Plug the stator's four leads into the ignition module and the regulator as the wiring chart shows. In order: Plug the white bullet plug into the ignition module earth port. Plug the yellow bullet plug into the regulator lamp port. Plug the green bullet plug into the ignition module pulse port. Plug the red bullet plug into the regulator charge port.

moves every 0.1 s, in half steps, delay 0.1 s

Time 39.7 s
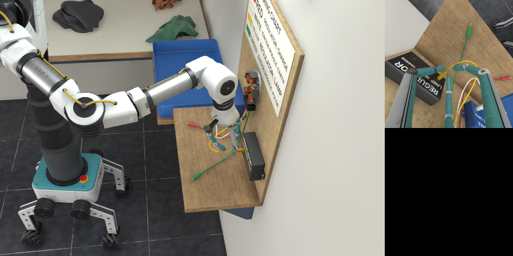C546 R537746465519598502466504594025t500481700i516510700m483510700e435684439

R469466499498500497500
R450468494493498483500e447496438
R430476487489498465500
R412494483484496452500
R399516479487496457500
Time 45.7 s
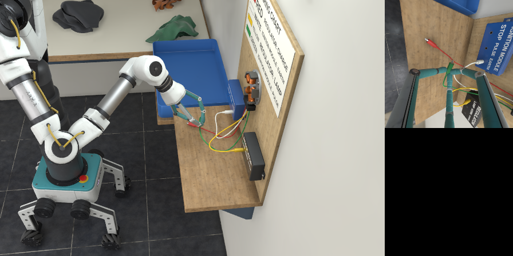C546 R514753502557582500576447463006t500488699i504507697m494506698e408727449

R534486559546580529500e567508623
R537486553543582531500e569496626
R540488546541584532500e567486623
R542490541537584529500e564476613
R541490532530576524500
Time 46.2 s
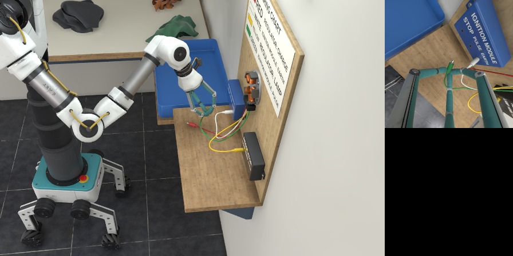C546 R521751514539592501544482412006t500488699i504507697m494506698e423729475

R536492523523566517500
R528492514518552511500
R518494508512538505500
R511494503505522502500
R504496502
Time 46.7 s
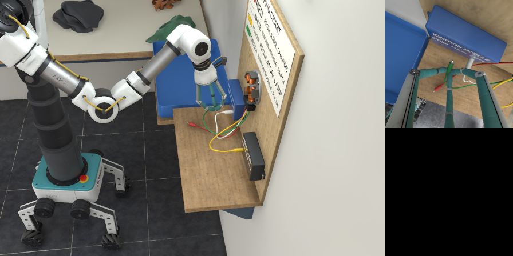C546 R528750519528596504501504400006t500488699i504507697m494506698e432725491

hold
hold
R508494507499494498500
R518490508497490499500
R523490508
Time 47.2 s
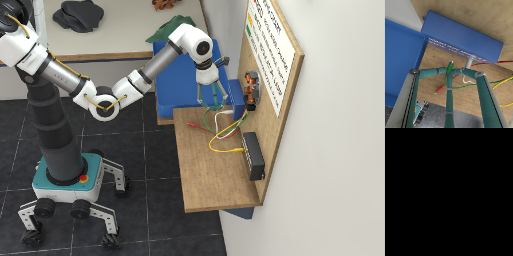C546 R530750519528596503498504400006t500488699i504507697m494506698e432724492

R520492507
R513496506
R510496506
R507498505
R506496503
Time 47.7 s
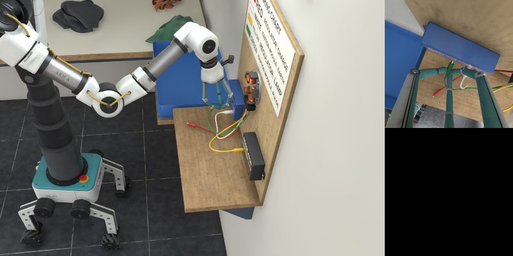C546 R534749520527596503501503400006t500488699i504507697m494506698e436721493

R505492502t500519493i486486492m517487491
R505486502t500521492i483485491m520486490
R505484502t500523491i481483490m523484488
R506482503
R506482503
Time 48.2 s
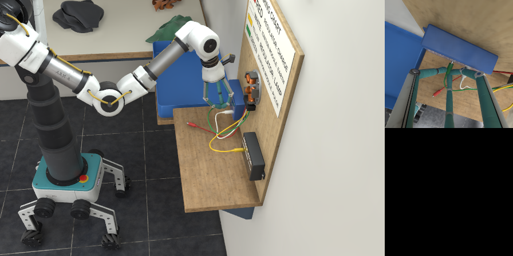C546 R534748520527596503501503400006t500488699i503507697m494506698e436720493

R506482503m523485488
hold
R505490502
hold
hold
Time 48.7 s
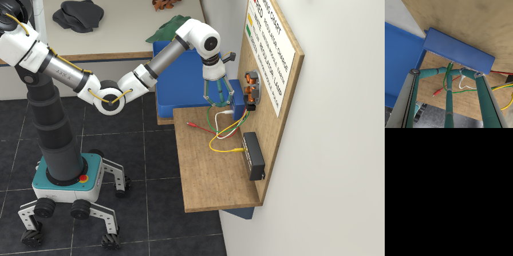C546 R534747520527596503501503400006t500488699i502507697m493506698e437719494

R509494500i484484490
R513494499
R518494499
R521494500
R521494500501500497500
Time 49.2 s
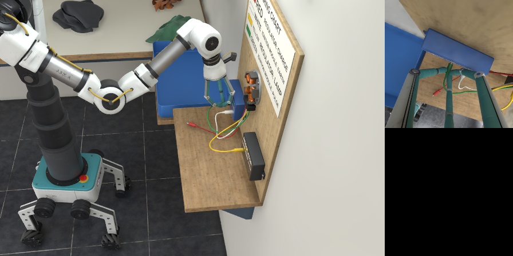C546 R535746520527596503501503400006t500488699i502507697m493506698e438718494

R519496501i483484489
hold
hold
hold
hold
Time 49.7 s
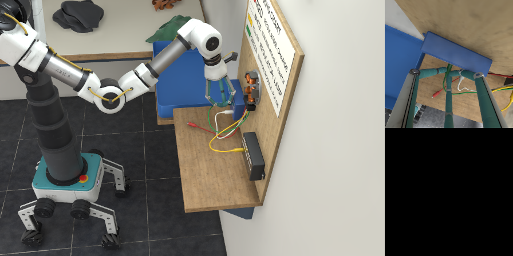C546 R536746520528596504501503400007t500488699i498507696m491506698e438717494

R510496501t500519493i491487493m521488491
R504496500t500516494i495489495m517490493
R498498501t500514496i497490497m515491495
R491496500t500512496i499491498m513492495
R487496501t500511497i499492498m511493496e497504490
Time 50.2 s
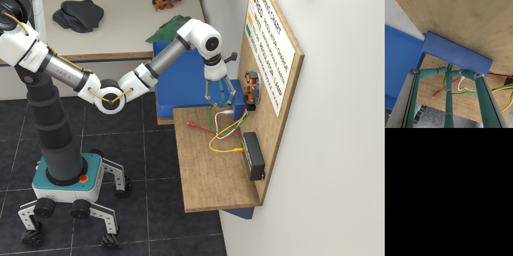C546 R536746520528596504501504400008t500488699i499507697m491506699e438718494

R482496501t500510497m509493496
Ri499493498m507494497
Rt500509497m505494497
Ri497494498m503495498
Ri497494498m504496498
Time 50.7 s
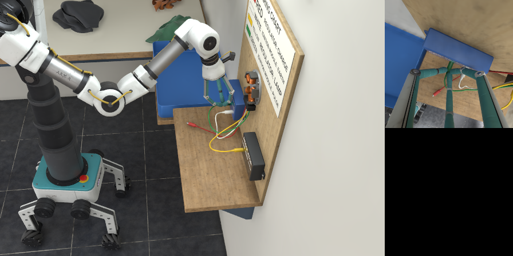C546 R534746520528596504501503400005t500489699i505507698m495505698e437719493

Rt500507498
Rm503496498
Rt500503499i498497499m501498499
Rt500499500i499500500m499500500
Ri500501500m499501500
R497498502t500498500i501501500m498501500
Rt500498500i502501500m498501500
Rt500497500i503502500m497502500
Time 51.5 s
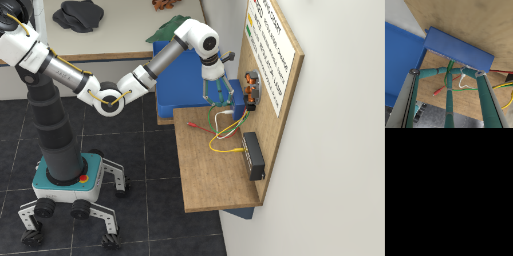C546 R534746520528596504501503400008t500487699i506507698m494506698e437719493

Rt500495500i506502501m493503501
Ri507502501m493503501
Ri506501501m494502501
hold
R497494502t500499501i503500501m498500501
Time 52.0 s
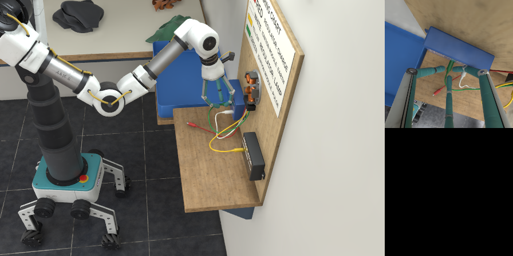C546 R534746520528596504501503400022t500482699i513510699m485510699e437719493

R494486501i504500501
R484476500i504500501
R471466498499502498500i504500501
R447470491502504487500i501500500
R417480483507510468500i499500500
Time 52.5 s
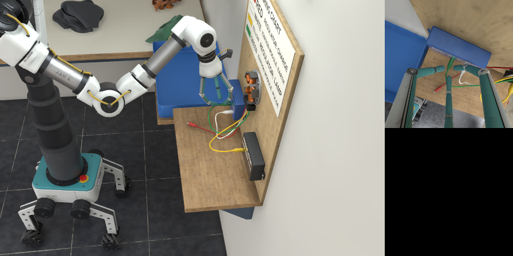C546 R531742520528596503501503400026t500481700i518510700m484510700e436720493

R394500475511514462500e377608453
R385522468510516473500e374598456
R404538472506514499500e417558476
R436548481501512527500e484508477
R463546491497510548500e549448417
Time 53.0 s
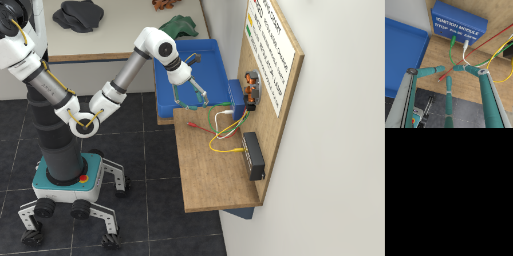C546 R512745514544590505492510401025t500481700i517510700m484510700e415738486

R480544493494510559500e588404379
R489544488493510561500e597384383
R498538488495510551500e579402432
R504530495497508539500e557430475
R505516502499506523500e535462496
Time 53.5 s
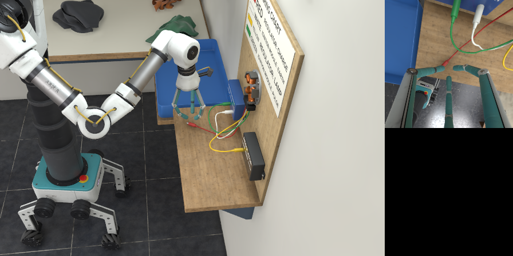C546 R506756512507600500483501402025t500481700i517510700m484510700e429722468

R502506503
R499500503
hold
hold
hold
hold
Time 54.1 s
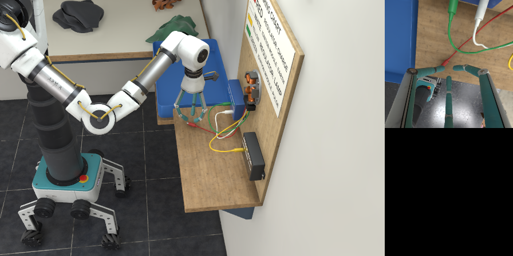C546 R506757512500600500481500402025t500481700i517510700m484510700e433717468

R499498503
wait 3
R504514507500496500500e505490493
R509532511e506484487
R511552512500494500500e503490489
R510558510e498500497
R507552508500496500500
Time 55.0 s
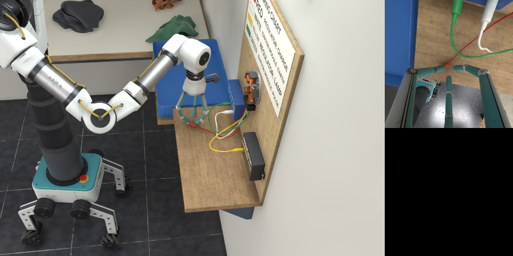C546 R508762513499600500483500402025t500481700i517510700m484510700e434716467

R503540505
R499526503499498498500
R497514502
hold
R497504502
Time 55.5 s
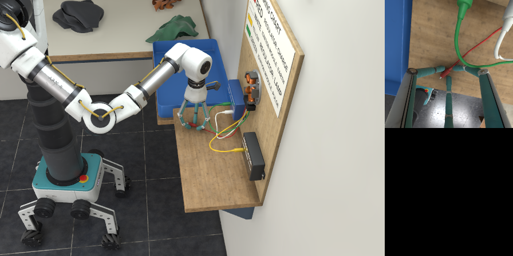C546 R509770514500600500485500401025t500481700i516510700m484510700e433717467

hold
R498504501
Rt500500499i500500499
hold
Rt500505500i496497500m504498500
Rt500504501i497498501
Rt500504500i497498500
Rt500505500i496497500m504498500
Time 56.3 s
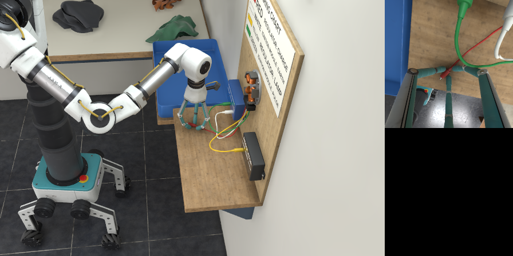C546 R509770514500600500485500401020t500484700i514508699m486508699e433717467

Rt500505500i496497500m504497500
Rt500499500i501500500
Rt500509497i490494496m510494496
Rt500518493i480488491m520488491
Rt500525490i473484487m527484486
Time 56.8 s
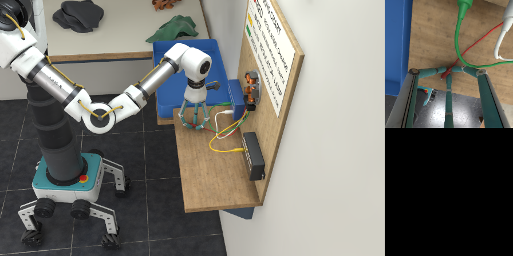C546 R509770514500600500485500401014t500486699i511507699m489507699e433717467

R496502500500500500500m522484488
R496498500i479485489
R496488500t500522492
R495478498500496500500
R493466492499490498500t500519494i483487492m516486492
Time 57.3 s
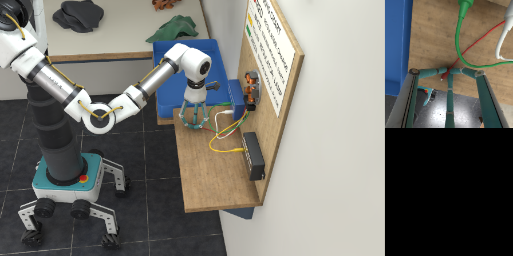C546 R509770514500600500485500401006t500488698i505506697m496507697e432717467

R490460483498472492500t500516495i487490494m512488494
R487462473497448483500
R486466464492426474500
R489470456488416467500t500517494i485489493m514487493e457480400
R492474449483412461500t500520492i483487491m517485491
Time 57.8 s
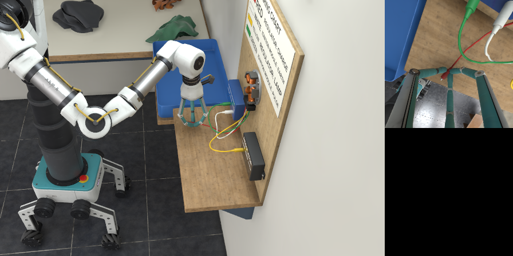C546 R508764510508600499511498401006t500488699i505506697m496507697e430716459

R493476444477414460500t500522492i480486490m519484490
R495480438473416460500t500523491i479485489m520483489
R497482435469418462500
R502484430463420463500
R505484424460422465500
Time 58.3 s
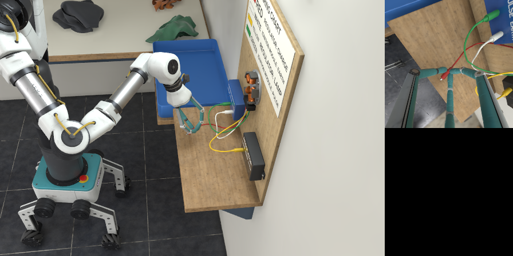C546 R509759497538593497563472428006t500488699i505506697m496507697e417710437

R508486422455424470500e435442413
R513486417452424477500
R519486416451424482500
R522486414449426487500
R525486415448426493500
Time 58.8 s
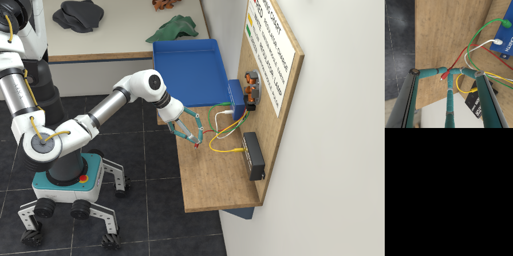C546 R512755480558581496580442485006t500488699i505506697m496507697e404699420

R530486414447426500500
R533486417447424507500
R537486419449424515500
R540486424452422520500
R544486431454420524500
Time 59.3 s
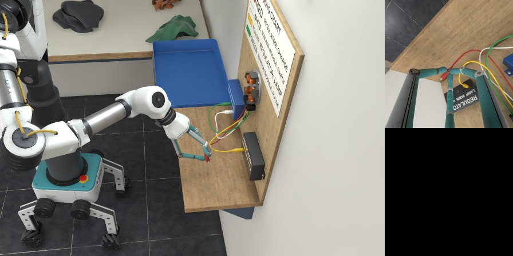C546 R519753461559581498571450550006t500488699i505506697m496507697e400687413

R547486437456418527500
R549486445459418530500
R552486454464416530500
R554486465467412528500
R552486475472416523500e582474552
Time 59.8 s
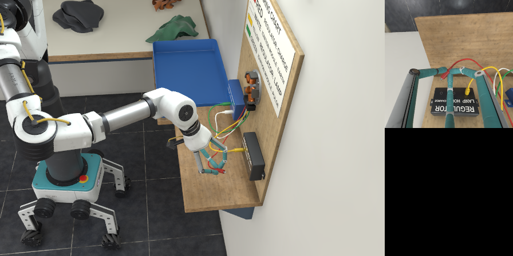C546 R528752447541591501533484593006t500488699i505506697m496507697e411679416

R547488485476424518500
R537490493481438511500
R528492500485452506500
R517494502489468501500t500516494i487489494m512488494
hold
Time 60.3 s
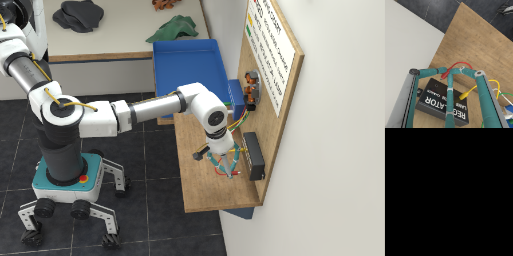C546 R537751444527596504482500598006t500488699i505506697m496507697e426675426

hold
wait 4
R497496502
hold
hold
R505492502500506500500
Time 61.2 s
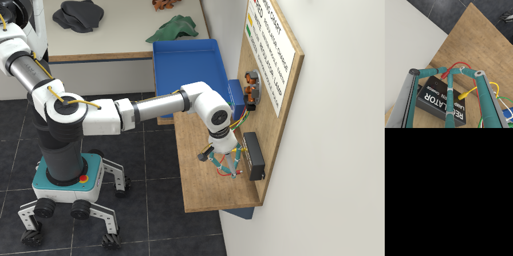C546 R538751443527596504475503597006t500488699i505506698m496507698e427674427

R513488502502512499500
R518488504
R516492505
R513494506
R509496504
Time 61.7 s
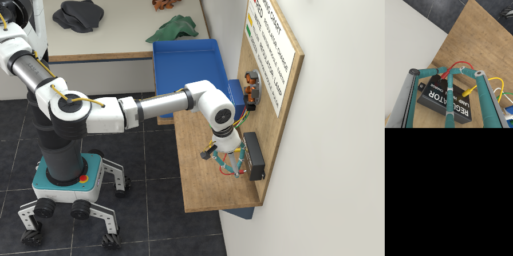C546 R541749443527596503481502598006t500488699i505506698m496507698e429674429

R507496505
R506496503
R504490502
R502486503t500517494i485488492m513486493
R502482503t500519493i482486491m516485492
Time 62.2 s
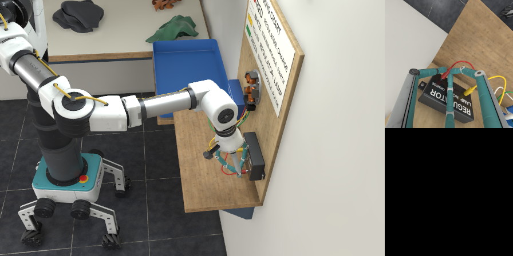C546 R543749444527596503481502598006t500488699i506506698m496507697e431674431

R502482503t500522492i479485489m518483490
R505482504t500523491i478484488m519483489
R505484504
hold
hold
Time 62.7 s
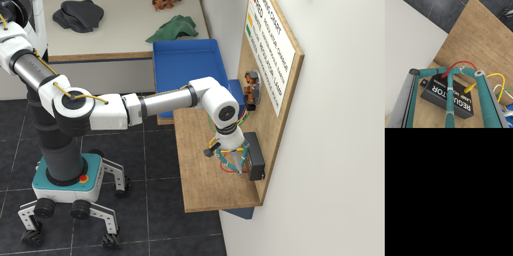C546 R543747444527596503481502598005t500488699i506505697m497506697e431673431

hold
hold
R506494503
R510494506
R515494506
R518494508i478485488m517483490
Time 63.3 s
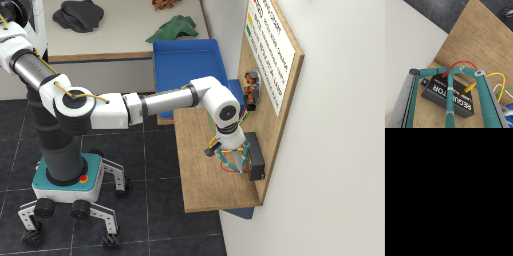C546 R544747444527596503481502598005t500488699i506505698m498507697e432673432

R520494507
R519494510i476486488m514483490
R517494509
Rm516484489
hold
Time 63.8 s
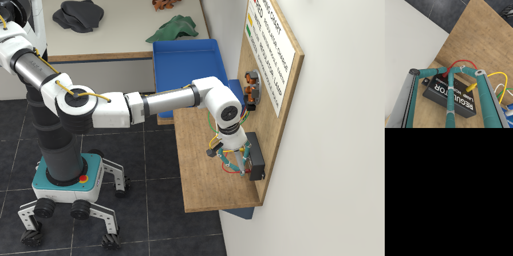C546 R545747443527596503480503598006t500488699i508505698m501507697e434673433

hold
hold
R508494509t500520493i478487490m512485492
R503494510t500516494i482490492m507488494
R498494508t500514495i485492494m504490495
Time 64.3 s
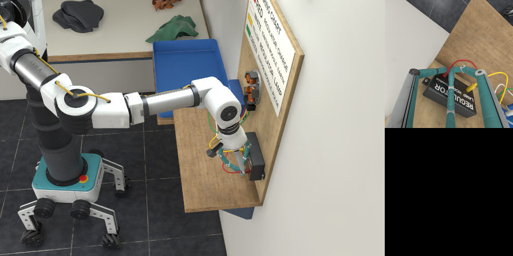C546 R545747443528596503480503598007t500488699i509505698m502507697e433674433

R492494507t500512496i487493495m502491497
R487494505t500511497i489494496m502492497
R484494504t500510498i491494497m502493498
Rt500509498i493495498m503494498
Rt500508497i496496498m501495498
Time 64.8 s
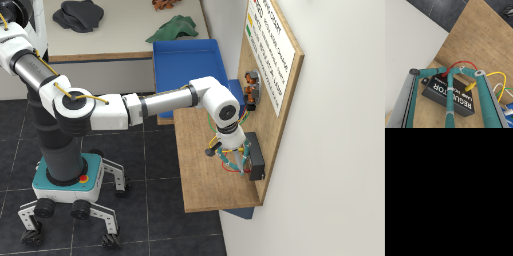C546 R544746444528596503480503598006t500487700i506505698m497506697e432674431

Rt500509497i496496498m503494498
hold
Rt500507497m504495498
Rt500507498
Rt500503499i499498499m502497499
R494498501t500500501i500499500m501500500
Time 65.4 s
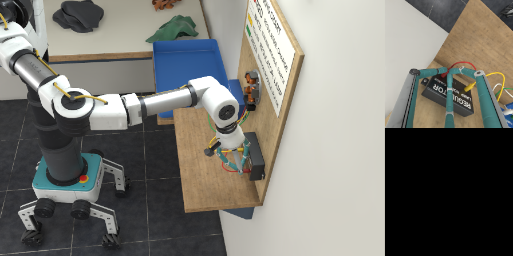C546 R544746444528596503481502598005t500488699i505505698m495506698e431673430

Rt500499500i501500500m499501500
Rt500498500i502501500m498501500
Rt500497500m498501500
Rt500497500i503502500m498502500
Rt500492500i510505501m491504501
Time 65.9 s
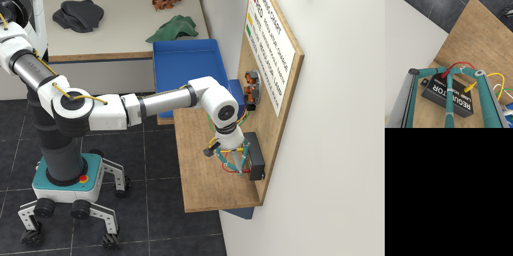C546 R543746443527596503481502598010t500485699i507506698m492507698e431674430

Rt500487500i515507501m485506501
Rt500484500i518509501m482508501
Rt500490500i512506501m481508501
Rm480507502
Ri503501500m478507501
